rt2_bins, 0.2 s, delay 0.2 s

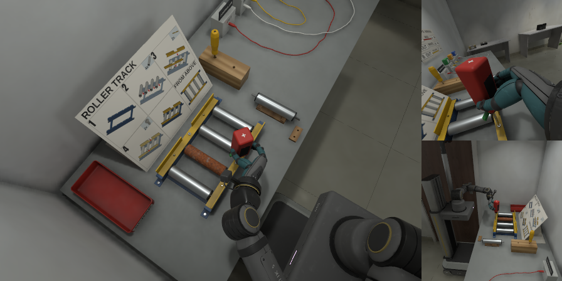R 441 -47 196, 71 -44 -54, -53 -85 -2, 37, tips 15 12 106, 19 61 106, 3 61 106. Base. Camera 402 176 813, 19 -30 -94, -84 -54 0

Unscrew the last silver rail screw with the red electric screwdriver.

0 128 128 129 128 128 128 186 128 128 128 128 128 128 128 128 128 128 128 128
